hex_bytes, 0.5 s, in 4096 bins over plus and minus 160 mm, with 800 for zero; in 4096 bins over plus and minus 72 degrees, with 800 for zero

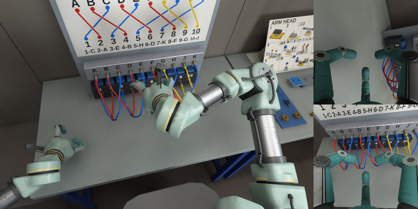R -6 516 419, -23 56 79, 86 50 -10, 42, tips 0 -29 133, 25 15 132, -25 15 133. L -324 720 331, -14 66 74, -23 -75 62, 42, tips 0 29 132, 25 -14 133, -25 -15 132. Base. Camera 1698, 3 82 57, 100 -3 0

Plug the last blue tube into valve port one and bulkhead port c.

7E68DF68479C771804B4080080080080080080080080080086F78871C89D80D7F8B3D800800800800800800800800800800800800
